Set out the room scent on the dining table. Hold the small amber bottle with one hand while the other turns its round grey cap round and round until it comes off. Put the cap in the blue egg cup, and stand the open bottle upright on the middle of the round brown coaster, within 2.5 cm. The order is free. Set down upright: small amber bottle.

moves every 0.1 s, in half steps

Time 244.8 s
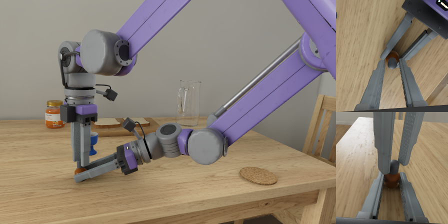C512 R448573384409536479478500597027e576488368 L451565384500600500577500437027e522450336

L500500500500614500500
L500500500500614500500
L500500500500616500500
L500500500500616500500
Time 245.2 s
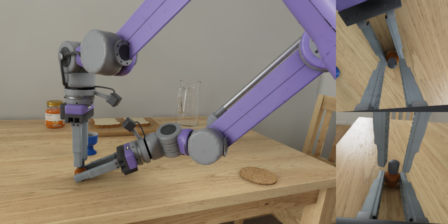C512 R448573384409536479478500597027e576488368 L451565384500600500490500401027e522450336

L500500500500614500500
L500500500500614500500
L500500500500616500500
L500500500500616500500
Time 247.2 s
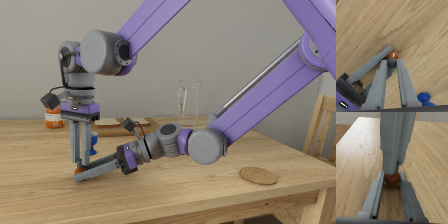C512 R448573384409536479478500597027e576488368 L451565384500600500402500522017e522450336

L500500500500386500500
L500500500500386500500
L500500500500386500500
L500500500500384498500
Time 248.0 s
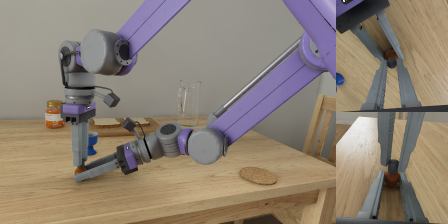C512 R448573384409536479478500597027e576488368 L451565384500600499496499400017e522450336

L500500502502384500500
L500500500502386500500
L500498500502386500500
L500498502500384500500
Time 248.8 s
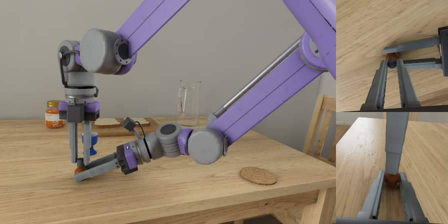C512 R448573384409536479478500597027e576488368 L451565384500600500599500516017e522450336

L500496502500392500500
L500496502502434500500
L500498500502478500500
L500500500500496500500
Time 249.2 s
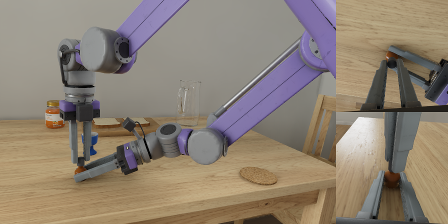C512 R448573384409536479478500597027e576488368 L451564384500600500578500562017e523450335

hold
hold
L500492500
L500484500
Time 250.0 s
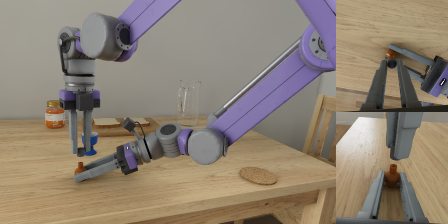C512 R448573384409536479478500597027e576488368 L451557384500600501578500563018e525447333

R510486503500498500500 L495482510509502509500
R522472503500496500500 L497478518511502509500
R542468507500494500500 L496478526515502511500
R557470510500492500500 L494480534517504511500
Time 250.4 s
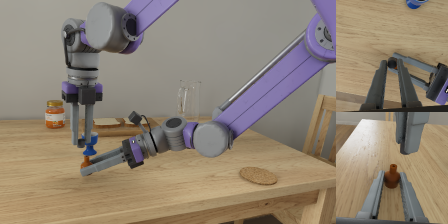C512 R452569384410536477476500597027e579482369 L450554387494599509579500561019e529444331

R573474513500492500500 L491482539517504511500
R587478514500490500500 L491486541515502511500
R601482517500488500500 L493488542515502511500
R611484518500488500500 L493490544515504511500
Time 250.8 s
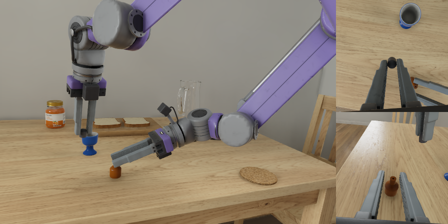C512 R473563388412536470468500595029e587472373 L448550397485596522581499559018e531442331

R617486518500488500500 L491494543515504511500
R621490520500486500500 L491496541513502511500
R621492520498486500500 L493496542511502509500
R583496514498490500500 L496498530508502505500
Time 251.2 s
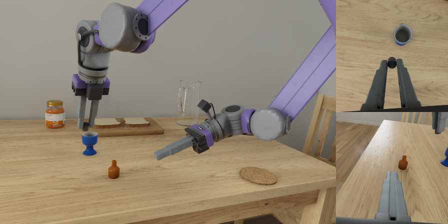C512 R499561392415536462460500591000e599464379 L446548407478592532582500557017e531443332

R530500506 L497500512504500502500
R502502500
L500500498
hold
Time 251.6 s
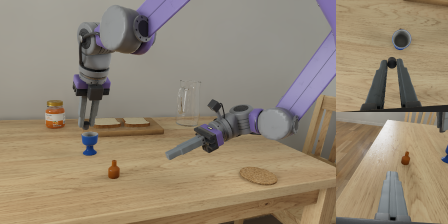C512 R503560393415535461458500591000e600463380 L446548408477591534582500557017e531443332

R496498500500500496540 L500500504
R476490498501500480540 L497502518504500502500
R452482497503502462540 L494504532508502507500
R432478495508506448535 L493508542510502507500
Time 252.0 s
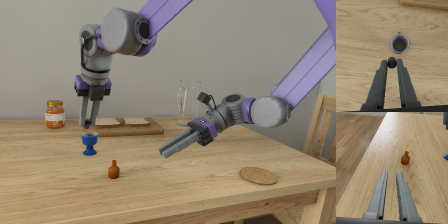C512 R498558392422548461458506591023e601459375 L445549412475590537582500557017e531444333

R418478494516510441500 L491510549510502507500
R412494496522514445500 L491512549510502507500
R416514498527518456500 L493516544
R440530500524518470500 L496516530504500502500
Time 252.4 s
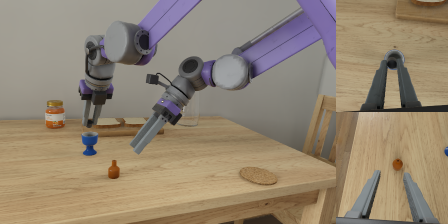C512 R480557391445581478470506595044e594458365 L444551423472586542583500556017e528448338

R468534502519516483500 L497514516
R488522501511508493500
R496508500504502498500
hold
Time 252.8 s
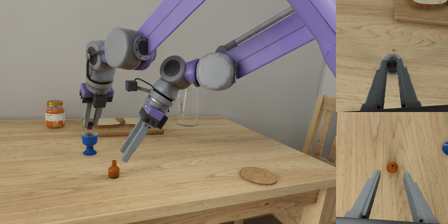C512 R475562391451586488477500597044e589461363 L443553425471586543583500556017e527449339

hold
hold
hold
R494512500 L500508500
R488524497 L500514500
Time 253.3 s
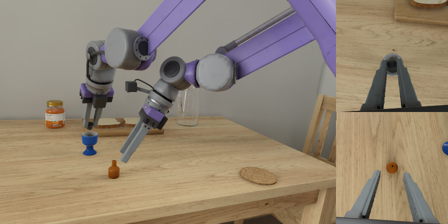C512 R475562391451586489477500597044e588462363 L443553424471586543583500556017e527449339

R482534497 L500516502
R480536497 L500516500
R482534495 L502516500
R484530495 L500512500
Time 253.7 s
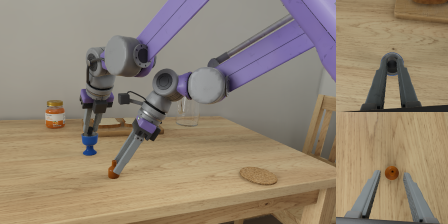C512 R471571390451586489477500597044e584468364 L443558425471586543583500556017e526451340

R488522497 L500508500
R492514497 L500506500
hold
R498502500
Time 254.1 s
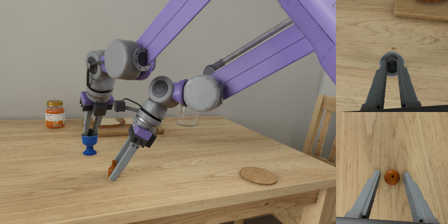C512 R469574390451586489477500597044e582471364 L443559425471586543583500556017e525451341

R500500500
hold
R500500500500500500460 L500500500500500500510
R500500500500500500460 L500500500500500500509
R500500500500500500460
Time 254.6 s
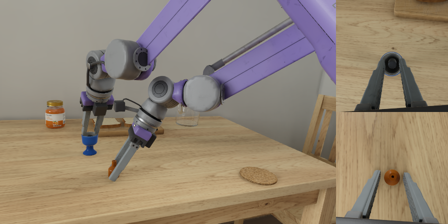C512 R469574390451586489477500597043e582471364 L443559425471586543583500556027e525451341

R500500500500500500463
hold
hold
R502496500
R510484501 L500496500
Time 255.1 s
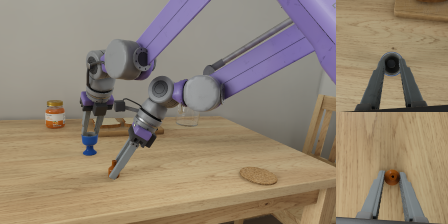C512 R469574390451586489477500597027e582471364 L443559425471586543583500556026e525451341

R524470504500498500500 L500490500
R544464507 L502486498
R566466508500496500500 L502484498
R585472512500494500500 L502480498
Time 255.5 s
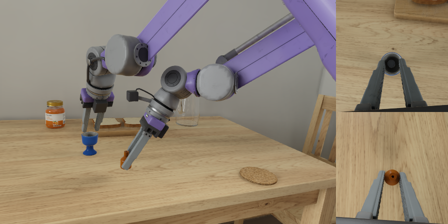C512 R478567391451586488476500597027e589462364 L443556424471586543583500556026e526450340

R599476515498494498500 L502478496
R613480516498494498500 L502476494
R621484516500494500500 L504476494
R623488516500494500500 L507476492
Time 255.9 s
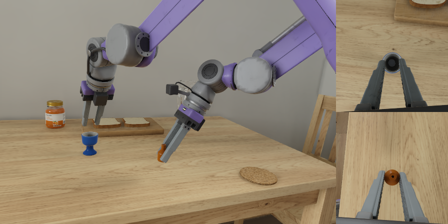C512 R503562395451586486471500596027e603449364 L444551423471586543583500556026e529447338

R623492516500494498500 L507476490
R621496518500494498500 L505476490
R623500518500494498500 L505476490
R623504516500494498500 L507478490
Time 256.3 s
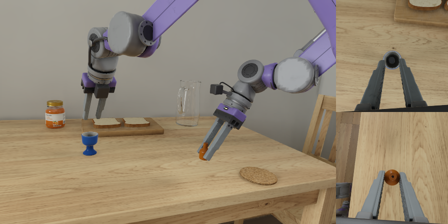C512 R527561398452586484468500595027e617441363 L445546422471586543583500556026e531444335

R621506516500494500500 L509478489
R613510516500494500500 L507478488
R605514515500494498500 L507480490
R587520514500494498500 L505486492
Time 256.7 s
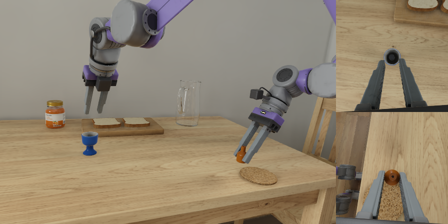C512 R553563402453586482463499593027e626438362 L447541419471586543583500556026e534442332

R567522511 L505488492
R544522507498498498500 L502492494
R524522504 L502494496
R510514501
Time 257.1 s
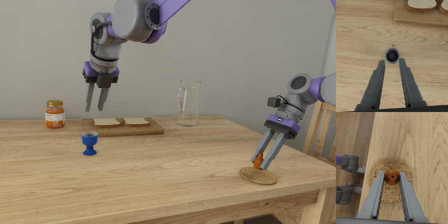C512 R567568404454586480461500592027e627439366 L448539418471586543583500556026e536440331

R502504500
hold
hold
R498508500
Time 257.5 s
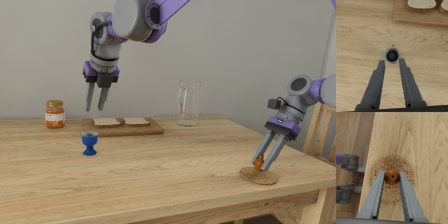C512 R567569404454587480461500592027e627440366 L448539418471586543583500556026e536440331

R498514500
R498516502
R500516500
R500512500
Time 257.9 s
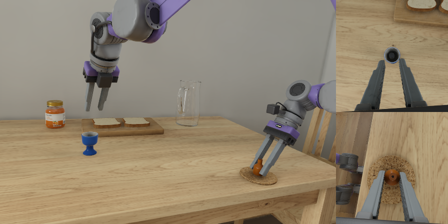C512 R567572404454586480461500592027e626442369 L448539418471586543583500556026e536440331

R500506500
R500502500
R500502500500498500500
hold
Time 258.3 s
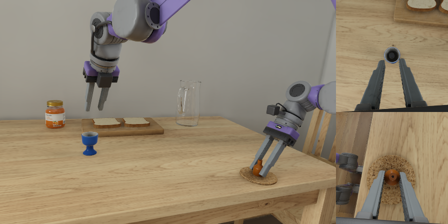C512 R567573404454586480461500592027e625442370 L448539418471586543583500556026e536440331

hold
R500502500500500500522
hold
hold
hold
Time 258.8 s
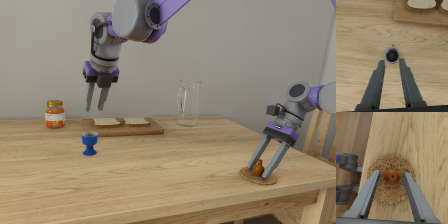C512 R567573404454586480460500592049e625442370 L448539418471586543583500556026e536440331

hold
hold
R500498500
R502484500
R504468502
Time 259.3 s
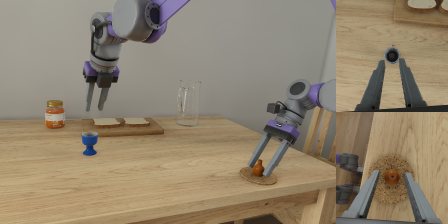C512 R567570404454586480460500592049e626441369 L448539418471586543583500556026e536440331

R510454505
R518444507
R523440510
R525444510
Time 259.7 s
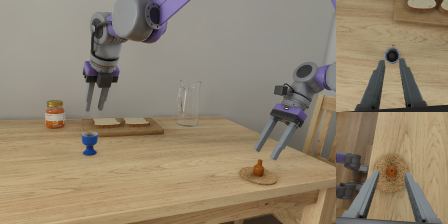C512 R571558406454586480460500592049e633435359 L448539418471586543583500556026e536440331

R521458509
R516472507
R510486505
R504496502
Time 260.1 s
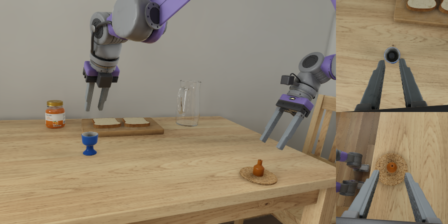C512 R574553407454586480460500592049e636433354 L448539418471586543583500556026e536440331

hold
hold
hold
hold
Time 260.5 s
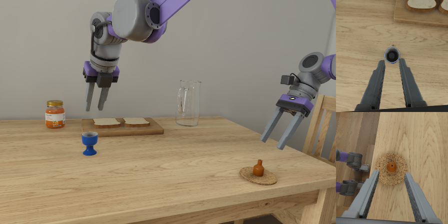C512 R574553407454586480460500592049e636433354 L448539418471586543583500556026e536440331

hold
hold
hold
hold
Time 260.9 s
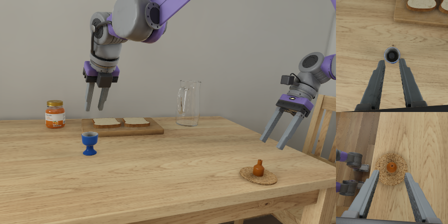C512 R574553407454586480460500592049e636433354 L448539418471586543583500556026e536440331

done
